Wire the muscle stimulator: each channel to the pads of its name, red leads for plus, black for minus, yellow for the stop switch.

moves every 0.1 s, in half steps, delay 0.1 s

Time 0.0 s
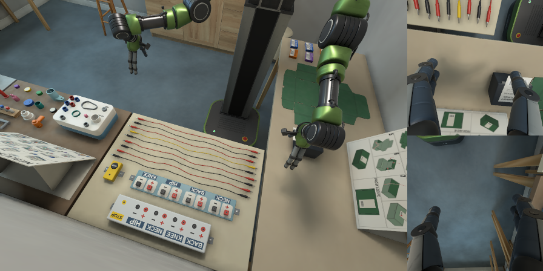C558 R422666462500600500474500404126t500425646i512574647m488574647e497601479 L597665337500600500527500596126t500575645i512426647m488426647e614578398

R503498501 L502498503
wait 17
Rt500501500i500499500m500499500 L503498501498500501500t500499500i500501500m500501500
R507494493499498503500t500509500i500491500m500491500 L501498494492500503500t500491500i500509500m500509500
R513490480497494507500t500512500i500488500m500488500 L501496487484500505500t500488500i500512500m500512500
R526484455491486513500t500511500i500489500m500489500 L502494480475500506500t500489500i500511500m500511500
R536478433488480519500t500510499i500490499m500490499 L502490477471498506500t500489500i500511500m500511500
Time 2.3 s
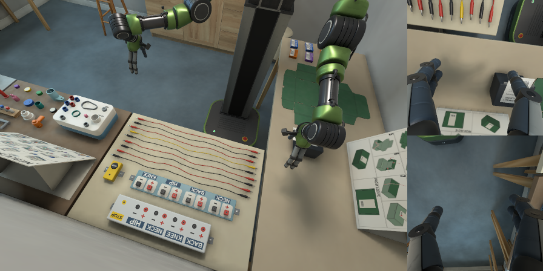C558 R422665461499600500474500403121t500430646i512568647m488568647e498601479 L596665336499600498527502596122t500570646i512431647m488431647e614580400

R539474423486478523500t500511500i500489500m500489500 L502484477466498510500t500489500i500511500m500511500
R540472425484478524500t500511500i500489500m500489500 L502478477461498510500t500489500i500511500m500511500
R549470427482478521500t500512500i500488500m500488500 L505474485460500511500t500489500i500511500m500511500
R560468427479478520500t500511498i500489497m500489497 L507466496461500510500t500489498i500511497m500511497
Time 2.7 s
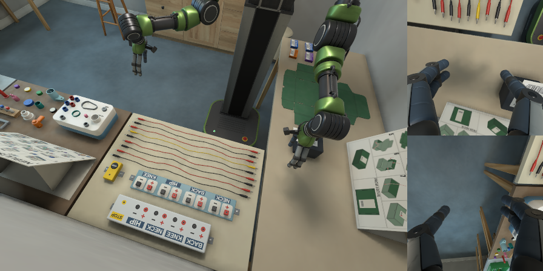C558 R428661448487599492487490401090t500446646i512553647m488553647e507604481 L596663331494597478525523594091t500555646i512447647m488447647e617588409

R569468433480482517500t500511493i500489492m500489492 L514456519463500509500t500489494i500511493m500511493
R574470442482486513500t500512487i500488486m500488486 L522444543463498509500t500488488i500512487m500512487
R583470448482488509500t500512486i500488487m500488487 L530442571465498508500t500488485i500512486m500512486
R591472450480490506500t500511490i500489491m500489491 L534446588469498507500t500489489i500511490m500511490
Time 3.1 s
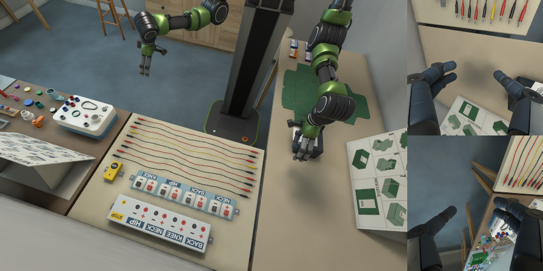C558 R439656436478595479500479402061t500460640i512538640m488538640e517605485 L598656332489589457523545587062t500540640i512462640m488462640e622598425

R593476456479492504500t500511495i500489496m500489496 L532460593478500507500t500489494i500511495m500511495
R590482463479496501500t500510498i500491499m500491499 L530478592486500504500t500490498i500510499m500510499
R593490468480500498500t500512499i500489499m500489499 L530498597t500488500i500512500m500512500
R600498471480504494500t500503499i500498499m500498499 L530514604502500499500t500497499i500502500m500502500
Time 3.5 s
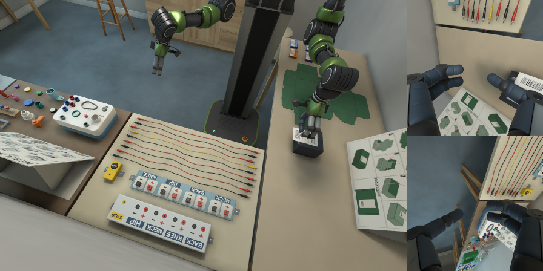C558 R452652428476592469505469405037t500472630i512526631m488526631e526606492 L603648345486582444520557579038t500528630i512473631m488473631e628605447

R600504480480508491500t500503500i500497500m500497500 L530528609508502497500t500498500i500502500m500502500
R597510489483510487500t500501500i500499500m500499500 L529534607511502498500t500499500i500501500m500501500
R598516498483514485500t500504499i500497500m500497500 L526536597511502498500t500496499i500504499m500504499
R601520503487518482500t500501500i500499500m500499500 L523534589511500498500t500499500i500501500m500501500
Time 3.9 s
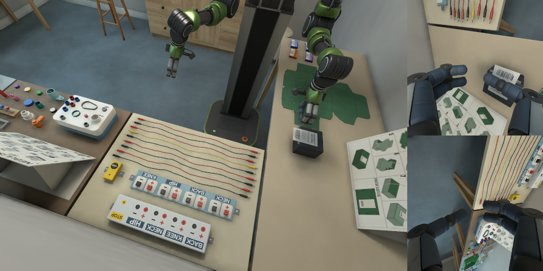C558 R469652423477589460502459409025t500479629i512520630m488520630e531605501 L608651362486582445521557580026t500522629i512479631m488479631e631606464

R600518508488518481500t500502499i500498499m500498499 L523528594511500498500t500498499i500502499m500502499
R594512514491518482500t500501500i500498500m500498500 L525520600510500496500t500498500i500502500m500502500
R595502520491514482500i500499500m500499500 L525506600t500499500i500501500m500501500
R596494525492512484500t500503499i500498500m500498500 L522490592t500497499i500502499m500502499
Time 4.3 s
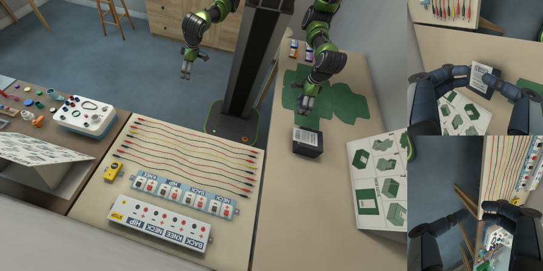C558 R488655423482587454487452413019t500481629i512518630m488518630e534603510 L613657381487586451522551583020t500519629i512482630m488482630e634605478

R579488524494506487500t500499501i500500501m500500501 L517478577t500501500i500499500m500499500
R555488520496504490500t500501500i500499500m500499500 L514472560t500499500i500501500m500501500
R528492511t500500501 L509480537t500498500i500502500m500502500
Lt500497499
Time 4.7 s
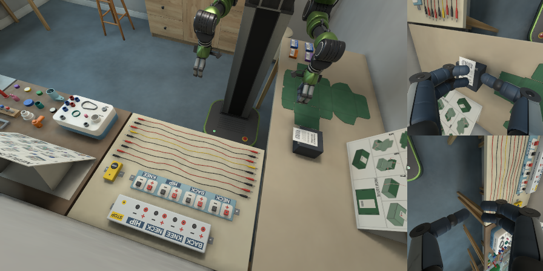C558 R502654427485587452478450416018t500482629i512517631m488517631e534601520 L616655395487587452523550584018t500518629i512483630m488483630e637601491

hold
Lt500501501i500499501m500499501
hold
L501498502
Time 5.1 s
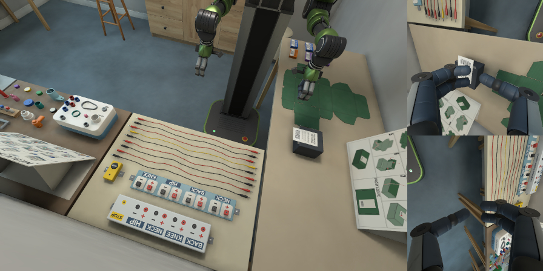C558 R503653427487587452477450417017t500483629i512517630m488517630e534601521 L617653397487587452523550584014t500516628i512485630m488485630e637601493

B504498500
B512494500
B522490499
L494502494500500500500 B530486499
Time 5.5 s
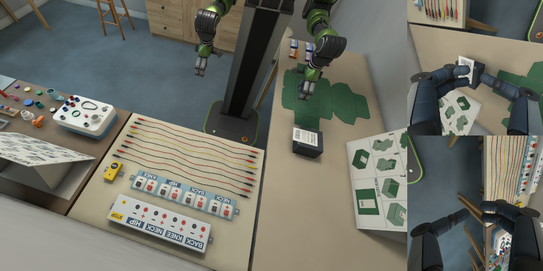C558 R503653427486586452477450417017t500483629i512517630m488517630e533601519 L616653396487587452522550584017t500517629i512484631m488484631e636601491

B538482499
L493502493 B545478499
B552475499
B556473498
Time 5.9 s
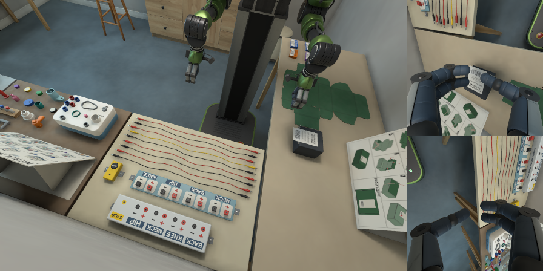C558 R491653413486586452477450417017t500483629i512517630m488517630e522601506 L604653382487587452523550584017t500517629i512484631m488484631e625601478

B560472498
B562471498
B564470499
B563470499
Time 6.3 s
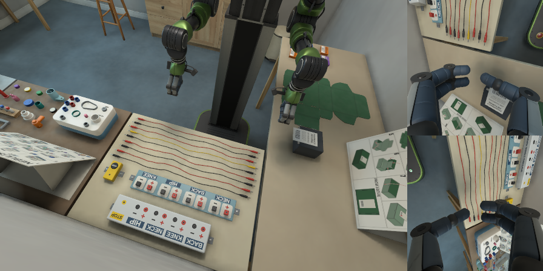C558 R475653395486586452477450417017t500483629i512517630m488517630e504601486 L588653364487587452523550583017t500517629i512484631m488484631e607600457

B562470498
B560471498
B556473498
L502498503 B551476499
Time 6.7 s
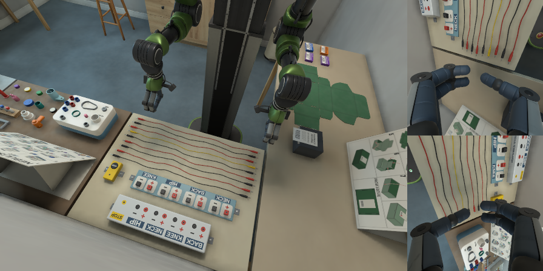C558 R455653373486587452476450417017t500483629i512517630m488517630e485601464 L568653341486587452524550583017t500517629i512484631m488484631e587601435

B545479499
B538482499
B530486499
B522490499
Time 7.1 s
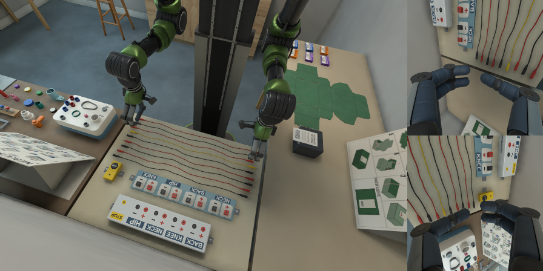C558 R437654354486587452476450417017t500483629i512517630m488517630e471601448 L550653322486587452524550583017t500517629i512484631m488484631e573600419

B513494500
hold
hold
B500500500
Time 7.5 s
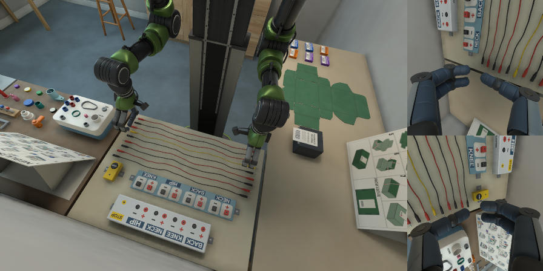C558 R433654349486587452476450417017t500483629i512517630m488517630e466601443 L546653317486587452524550583017t500517629i512484631m488484631e569600413

R503506501e498508497 L503506501e500508496
R498522497e498522497 L498522497e501522497
R498538497e500538500 L498538497e500538500
R497544499e500546500 L497544499e500546500
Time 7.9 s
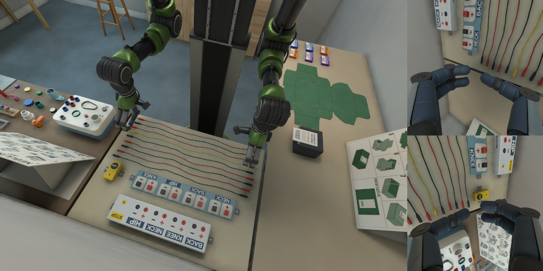C558 R434654350486587452476450417017t500483629i512517630m488517630e466602442 L547654317486587452524550583017t500517629i512484631m488484631e569602413

R501536502e500540500 L501536502e500540500
R501520502 L502520503
hold
hold
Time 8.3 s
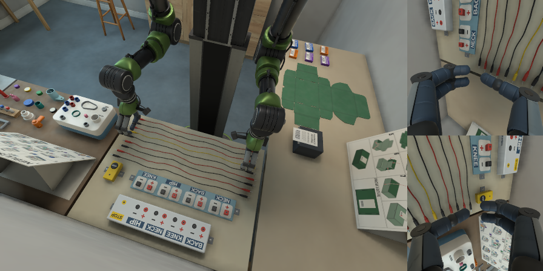C558 R433661349486587452476450417017t500483629i512517630m488517630e466608442 L546661317486587452524550583017t500517629i512484631m488484631e568608413

hold
hold
hold
R501490502e500490500 L500490500e500490500
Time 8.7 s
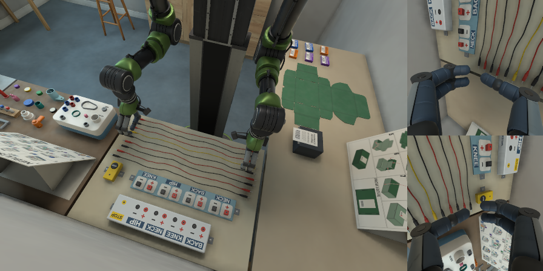C558 R433661349486587452476450417017t500483629i512517630m488517630e466609442 L546661317486587452524550583017t500517629i512484631m488484631e568608413

R501476502e500478500 L500476500e500478500
R501468502e500468500 L500468500e500468500
R501472502e500472500 L501472502e500472500
hold
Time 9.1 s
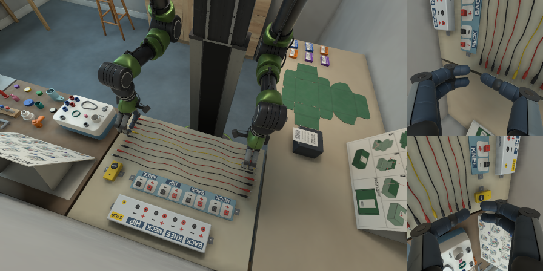C558 R433657349486587452476450417017t500483629i512517630m488517630e466606442 L546657317486587452524550583017t500517629i512484631m488484631e568605413

hold
hold
R500510496502500499500 L501512494504500500500
R497522488506500499500 L503530486508500497500
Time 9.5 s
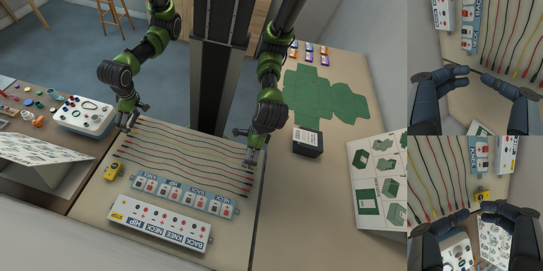C558 R433656350486587452476450417017t500483629i512517630m488517630e466604442 L546656317486587452524550583017t500517629i512484631m488484631e568603413

R497542476512500497500 L507558470517502494500
R496556467517500497500 L508582457524502492500
R495570458520500494500 L512600448530504491500
R495578454524502492500 L513608445532504491500
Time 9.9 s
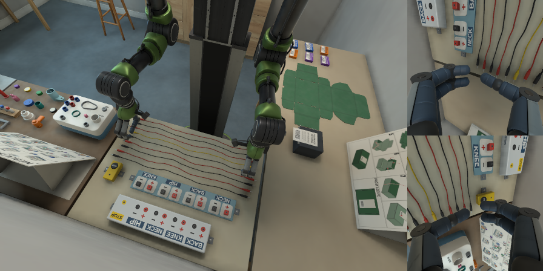C558 R433664346487590458475456414017t500483629i512517630m488517630e464606436 L547667312489592461526540588017t500517629i512484631m488484631e566606405

R496582453525502491500 L514606447534504490500
R497580454525502491500 L514600451536502489500
R497574457524500492500 L513590457538502488500
R496568463522500493500 L511578465538500488500
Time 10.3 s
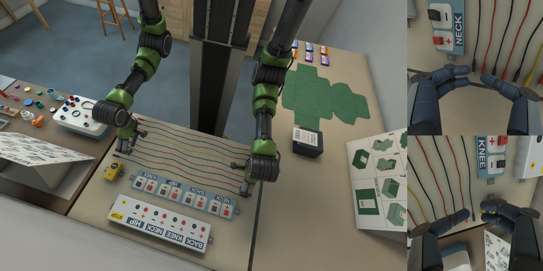C558 R432678338492596472472471408017t500483629i512517630m488517630e458609421 L550685303494598481530520593017t500517629i512484631m488484631e562609384

R496554472518500496500 L507558474531500490500
R497538480514500496500 L507538484522500493500
R499520491 L503518493511500495500
hold
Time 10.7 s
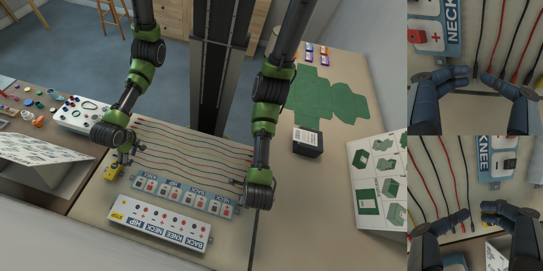C558 R431687332495598483472482406017t500483629i512517630m488517630e454609407 L551695298499600499531502595017t500517629i512484631m488484631e559607363

L499500503502500499500
R501498502
hold
hold
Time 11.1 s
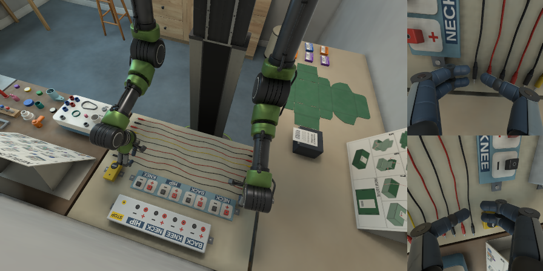C558 R431688333495598483472482406017t500483629i512517630m488517630e453609406 L551696299500600500531500595017t500517629i512484631m488484631e558606360

L503512501
L504524502500498500500
L505530504
L502526503
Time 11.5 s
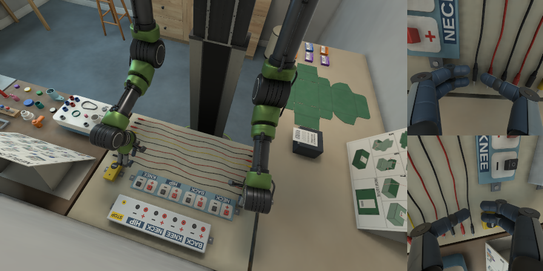C558 R431688332495598483472482406017t500483629i512517630m488517630e453609405 L551698298500600500530500595017t500517629i512484631m488484631e558606359

L499526503
L499526503
L499524503
L500522504t500498502i500504500m500504500
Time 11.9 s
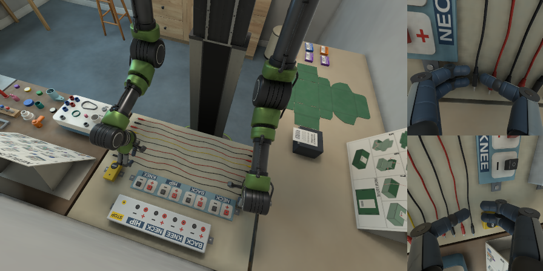C558 R431688333495598483472482406017t500483629i512517630m488517630e453608405 L551702298500600500530500595015t500516627i512484630m488484630e558605357

L500522504
hold
Lt500498503i500504501m500504501
hold
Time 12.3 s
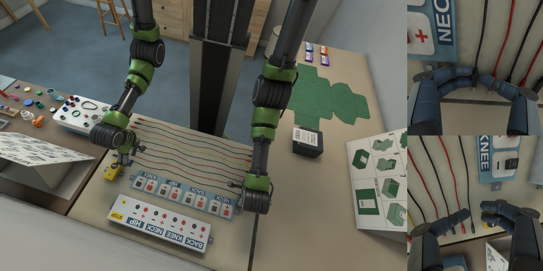C558 R431688333495598483472482406017t500483629i512517630m488517630e453608405 L551702298500600500530500595009t500513626i512487629m488487629e558605356

Lt500499503i500503502m500503502
Lt500504503i500503502m500500502
Lt500503502i500499501m500499501
Lt500501501i500500501m500500501
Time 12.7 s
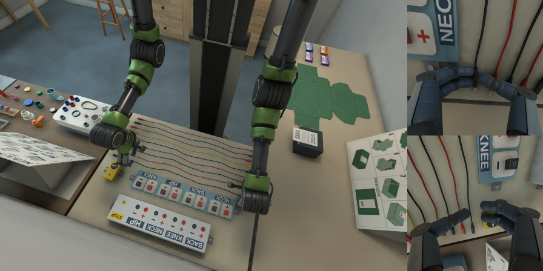C558 R431688333495598483472482406017t500483629i512517630m488517630e453609405 L551702298500600500530500595006t500512626i512490629m488490629e558605356

Lt500498501i500501500m500501500
L503518508500500500500t500497501
L503514508
L503510508
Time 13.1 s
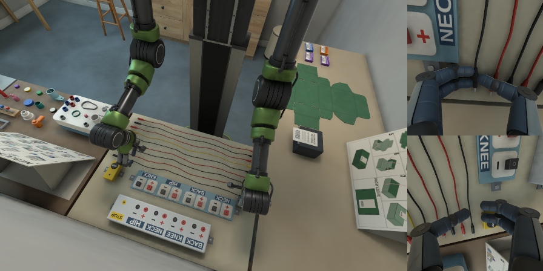C558 R431688333495598483472482406017t500483629i512517630m488517630e453609405 L551702298500600499530501595005t500511625i512490628m488490628e558605356

L501508506t500499501
L501506506
L501504506
L501502506
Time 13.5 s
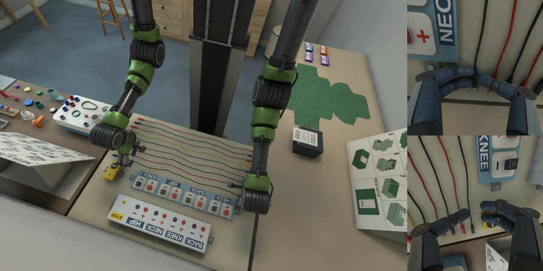C558 R431688332495598483472482406017t500483629i512517630m488517630e453609405 L551702298500600499530501595004t500511626i512490628m488489629e558605357

hold
L501500506i500502500m500503500
L501492506t500499500
L501482506t500498500
L501466502i500503499
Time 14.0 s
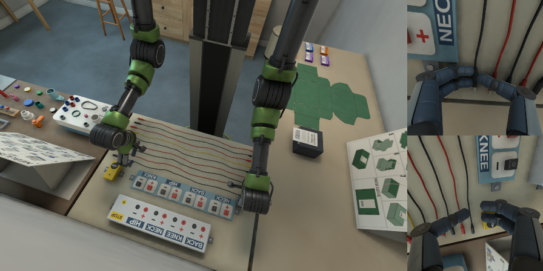C558 R431688332495598483472482406017t500483629i512517630m488517630e453609405 L551702299500600500530500595005t500511627i512490629m488490629e558606358

L501456502t500497499
L501464502m500503499
hold
Lt500497499i500503499
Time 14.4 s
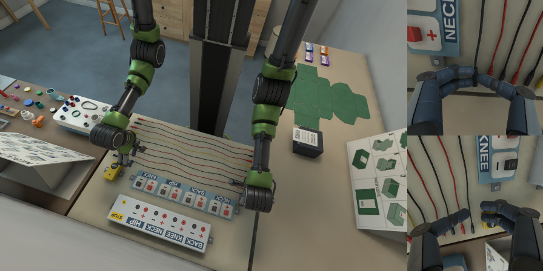C558 R431688332495598483472482406017t500483629i512517630m488517630e453609405 L552696299500600500530500595004t500511627i512490629m488490630e558606361

hold
hold
R500502500503500501500 L505484497492500503500t500491495i500507497m500507496
R500504500504500500500 L512470493484500505500t500485489i500512493m500513492
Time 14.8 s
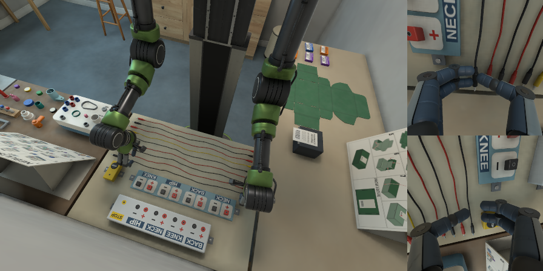C558 R431688332495598483472482406017t500483629i512517630m488517630e453609405 L552695299500600500530500595004t500511628i512490630m488490630e558606361

R500506500 L521450485474498507500t500482485i500515490m500516489
R500508504506500499500 L528436480466498510500t500484487i500515490
R499510503508500497500 L532424475464498511500t500484488i500516490m500517490
R498512501510500496500 L535420476466500510500m500517489
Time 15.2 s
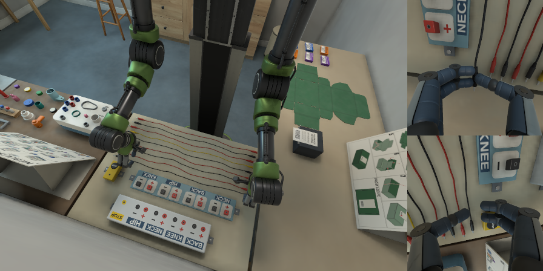C558 R431689332495599486471485405017t500483629i512517630m488517630e453608404 L554688296496599487529513595000t500508626i512491630m488491630e560608369

R499516498510500496500 L535418473469500507500i500516489
R500518500511500495500 L534420472472500508500
R500518500512500497500 L529428475474500507500
R500516500512500497500 L519442481480500506500
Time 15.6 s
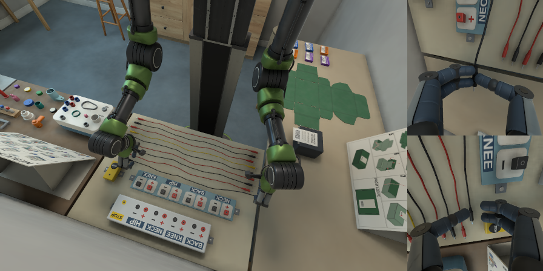C558 R431691332497600491471490405017t500483629i512517630m488517630e451608399 L559676291491595471528531591000t500508626i512491630m488491630e562609378

R500512500 L494478494492500503500
R498510501506500499500 L470512505503500498500
R498508501506500499500 L456534513510500496500
R498508501 L459536514511500495500
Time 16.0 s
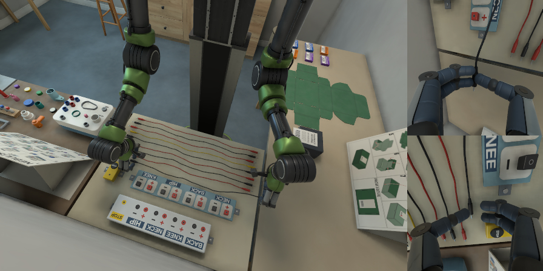C558 R431694332499600497471497404017t500483629i512517630m488517630e450607394 L560669288488592462527540588000t500508626i512491630m488491630e562609380

R501506502503500498500 L476524510
R501502502 L490512506504500500500
hold
Lt500485490i500517488m500518488
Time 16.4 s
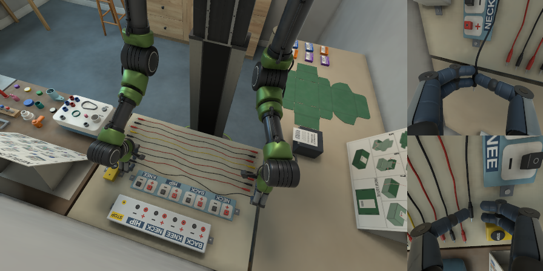C558 R431696332500600500471500404017t500483629i512517630m488517630e449606392 L555674290491594467527534590000t500508626i512491630m488491630e561609379

hold
hold
hold
R494512509500504500500
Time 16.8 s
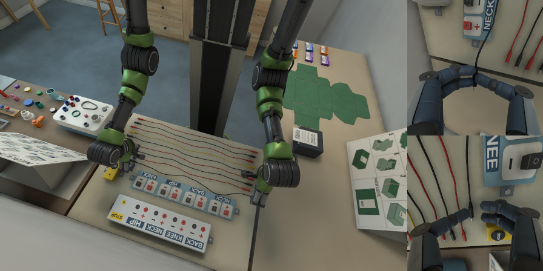C558 R431695332500600500471500404017t500483629i512517630m488517630e449606392 L555674290490594467527534590000t500508626i512492631m488491630e561609379

R489524516500508500500
R490530518
R493528511 L499498503
R498526504
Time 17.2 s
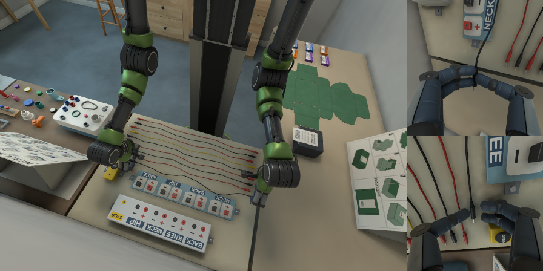C558 R430698334500600500469500405017t500483629i512517630m488517630e448606392 L555674290490594467527534590000t500508626i512492631m488491630e561609379

R499526503
R501522502
R501520502t500503501i500496500m500496500
hold
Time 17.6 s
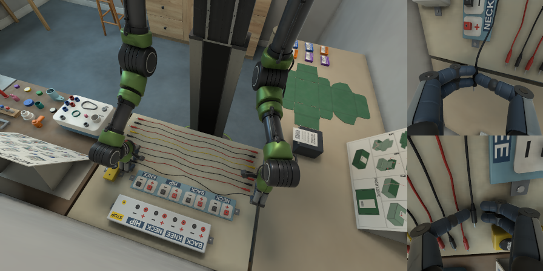C558 R430702334500600500468500405016t500484628i512516630m488516630e448605390 L555674290490594467527534590000t500508626i512492631m488491630e561609379

Rt500502502i500496501m500496501
Rt500502502i500496501m500496501 Lt500485490i500517487m500518487
hold
Ri500497502m500497502
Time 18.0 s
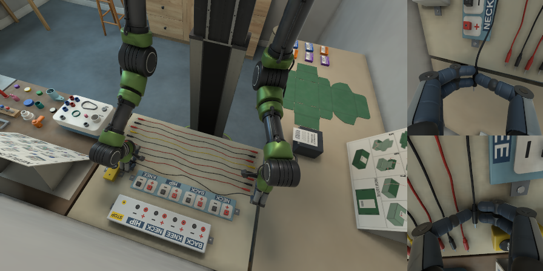C558 R430702334500600500468500405009t500486627i512512629m488512629e448605389 L555674290490594467527534590000t500508626i512492631m488491630e561609379

Rt500501503i500497502m500497502
Rt500496503i500497502m500497502
Rt500497502i500501501m500501501
Rt500499501i500500499m500500499
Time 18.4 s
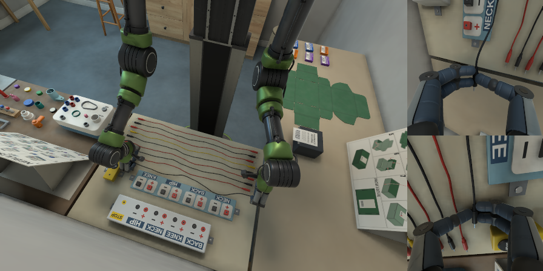C558 R429702334500600500468500405005t500488627i512510630m488510630e448605389 L555674290490594467527534590000t500509626i512492630m488491630e561609379

Rt500502500i500499499m500499499
Rt500503500i500498500m500498500
hold
R501510506t500502501
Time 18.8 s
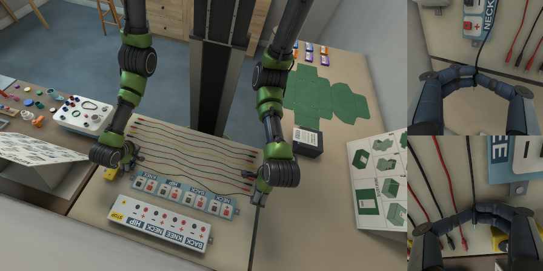C558 R429702334500600500468500405005t500488626i512509628m488510628e448605389 L555674290490594467527534590000t500509626i512492630m488491630e561609379

R501506506
R501504506
R501502506 Lt500485491i500517486
R501502506
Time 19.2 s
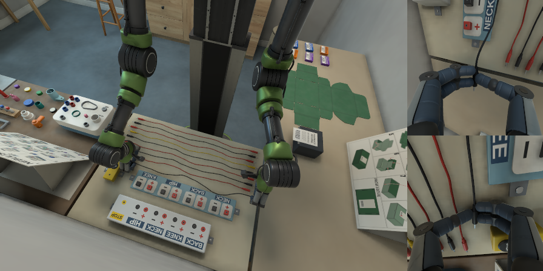C558 R429702334500600500468500405004t500488626i512509629m488510629e448606389 L555674290490594467527534590000t500509626i512492630m488491630e561609379

R501500506
Rt500502500
R500496504i500497499m500497499
R500490504
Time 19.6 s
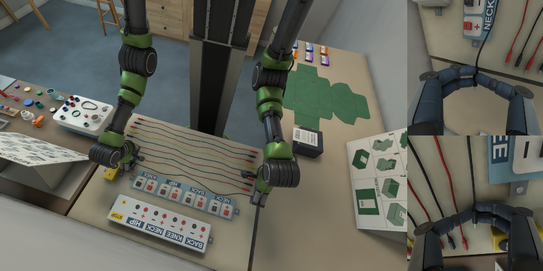C558 R430702334500600500468500405004t500488627i512509629m488510629e448606390 L555674290490594467527534590000t500509627i512492630m488491630e561609379

R500480504
R501466502497500502500t500503499m500497499
R501456502492500503500
R501464502i500497499
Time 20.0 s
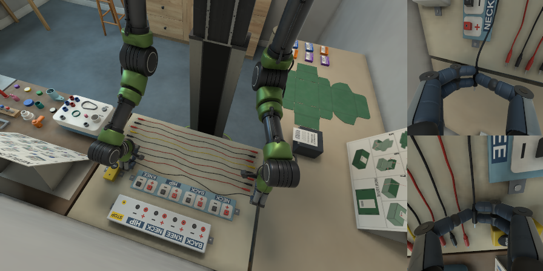C558 R429699334500600500468500405004t500488628i512509629m488509630e449606392 L555674290490594467527534590000t500509627i512492630m488491630e561609379

Rm500496499
R499492503
hold
hold
